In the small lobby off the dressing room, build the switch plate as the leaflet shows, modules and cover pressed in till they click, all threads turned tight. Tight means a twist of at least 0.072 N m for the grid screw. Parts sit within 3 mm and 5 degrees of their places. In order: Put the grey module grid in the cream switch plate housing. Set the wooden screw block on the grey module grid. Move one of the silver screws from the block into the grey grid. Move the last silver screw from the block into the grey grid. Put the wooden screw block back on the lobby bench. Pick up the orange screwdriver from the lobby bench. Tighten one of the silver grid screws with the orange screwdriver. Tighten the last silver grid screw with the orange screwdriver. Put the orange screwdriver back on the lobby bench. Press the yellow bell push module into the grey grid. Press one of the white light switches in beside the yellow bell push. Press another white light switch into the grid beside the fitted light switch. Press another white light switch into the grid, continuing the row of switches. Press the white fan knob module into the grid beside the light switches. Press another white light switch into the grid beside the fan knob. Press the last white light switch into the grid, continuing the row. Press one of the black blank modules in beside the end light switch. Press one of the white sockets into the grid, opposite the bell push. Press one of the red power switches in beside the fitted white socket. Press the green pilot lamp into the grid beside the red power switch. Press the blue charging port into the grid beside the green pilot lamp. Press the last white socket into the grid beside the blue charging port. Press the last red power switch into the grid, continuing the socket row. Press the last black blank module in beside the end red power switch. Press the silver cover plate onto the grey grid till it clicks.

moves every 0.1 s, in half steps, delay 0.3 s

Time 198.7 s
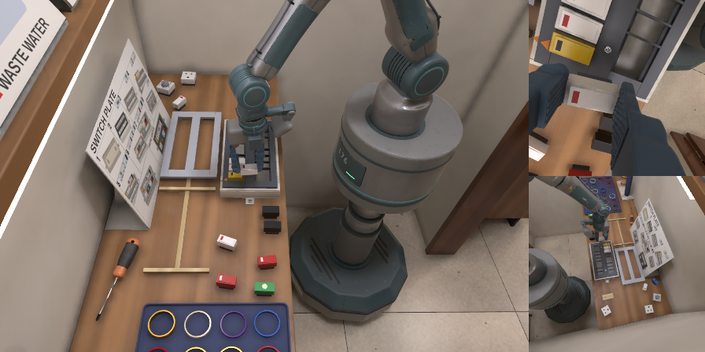C550 R499698427509600499599491511044e551561449

R483534551502508502500
R492530522
R500518504
hold
hold
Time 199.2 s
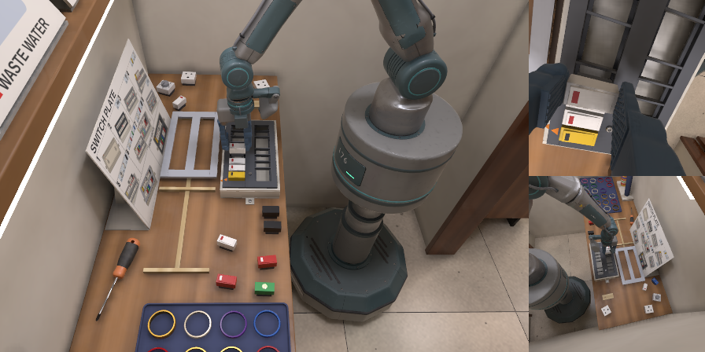C550 R492705445508600499600492502044e543565456

hold
hold
hold
R502498498
R502498496
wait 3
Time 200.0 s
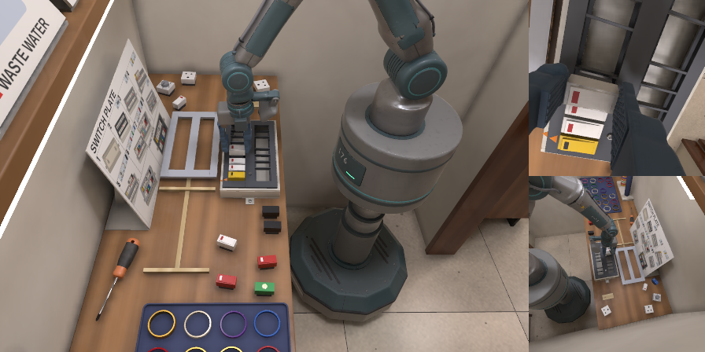C550 R492706444508600500600492503044e543565456

R504504500500500498500
R504512500500500496500
R502518500
R502520500
R502520500
